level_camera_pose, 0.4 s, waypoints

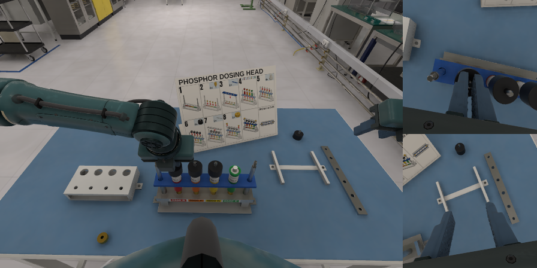R 400 309 320, 9 86 50, 98 0 -18, 44. L -71 397 300, 1 94 35, 100 -1 -1, 7. Base. Head 0 45. Camera 610, 0 70 71, 100 0 0
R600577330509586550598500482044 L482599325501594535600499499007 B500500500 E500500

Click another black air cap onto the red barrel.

L482598325501594535600499499000
